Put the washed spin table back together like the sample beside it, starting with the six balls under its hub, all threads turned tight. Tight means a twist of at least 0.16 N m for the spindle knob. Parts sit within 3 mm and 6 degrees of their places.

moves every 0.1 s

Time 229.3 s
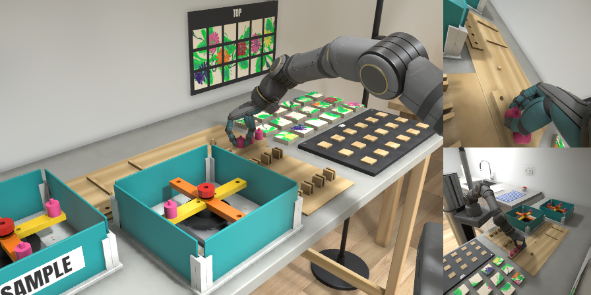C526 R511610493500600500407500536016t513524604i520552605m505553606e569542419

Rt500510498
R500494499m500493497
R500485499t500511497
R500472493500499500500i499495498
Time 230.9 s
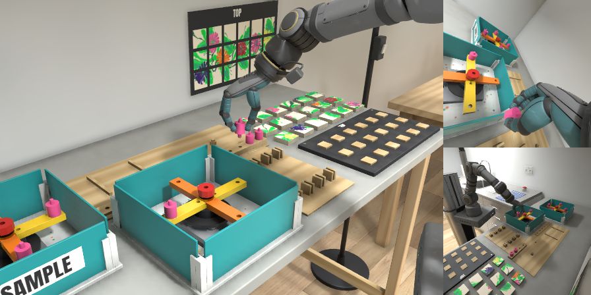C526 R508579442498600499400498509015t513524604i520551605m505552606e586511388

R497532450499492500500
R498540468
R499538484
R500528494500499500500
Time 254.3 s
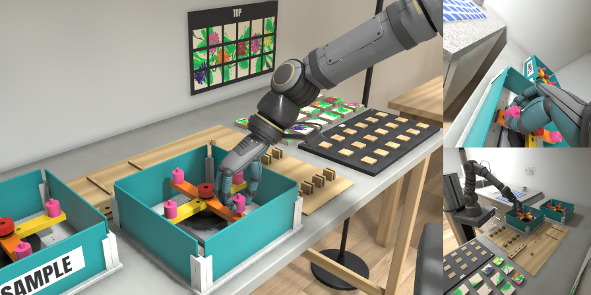C526 R506595400500600500408500460015t513525604i520553605m506552605e590510383

R500503500
R500504500
R500503501
hold
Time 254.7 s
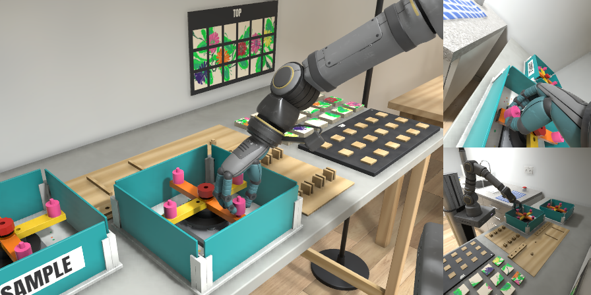C526 R506596400501600500408500460015t513525604i520553605m506552605e589510383

hold
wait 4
R500501500
R500503500
R500505500
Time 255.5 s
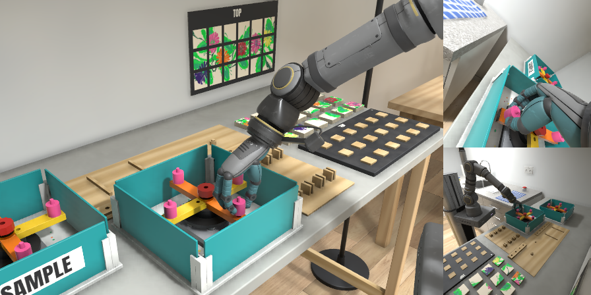C526 R506596400500600500408500460015t513525604i520553605m506552605e589510383

R500505501
R500504501
Rt500510497i500496499m499494498
R500500501t500503499i500499499m500498499
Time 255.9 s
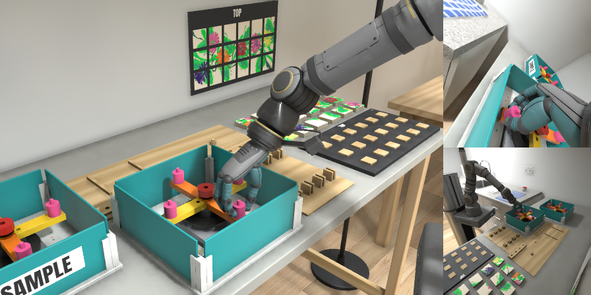C526 R506598400500600500408500460015t513525604i520553605m506552605e588510383

Rt500499500i500501500m500501500
Rt500499500i500501500
Rt500498500i500502500m500502500
Rt500498500i500503500m500502500
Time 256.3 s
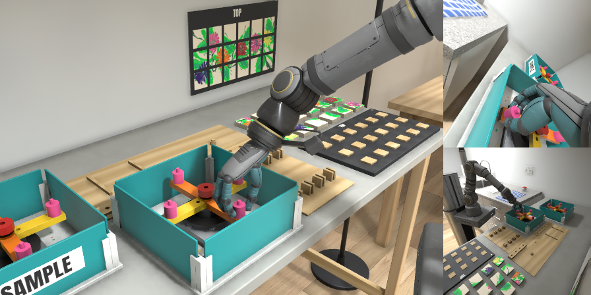C526 R506598400500600500408500460019t513523605i520555605m506554606e588510383

Rt500495500i500506500m500507500
Rt500496500
Ri500503500
hold
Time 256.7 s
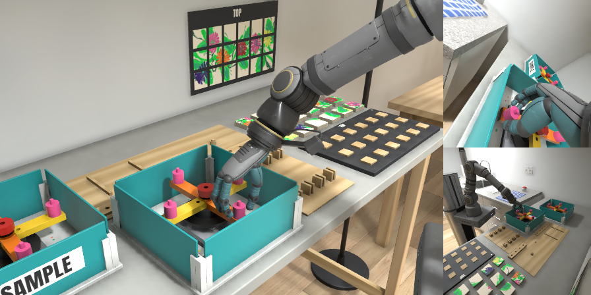C526 R506598400500600500408500460029t513519604i520560605m506561606e588510383

Rm500500499
R500494500
R500484501
R504470500t500495500i500505500m500505500
R512457498
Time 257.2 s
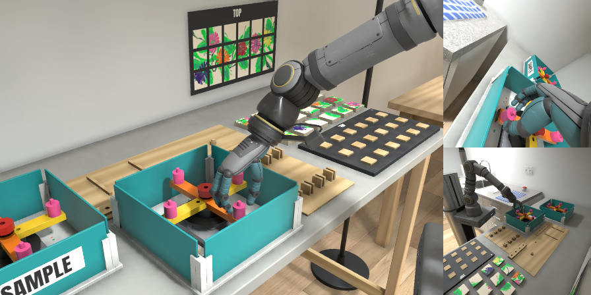C526 R506594400500600500408500460030t513518604i520561605m506561605e590509382

R522449495t500495500i500505500
R533447492m500502500
R536454491
R532465492
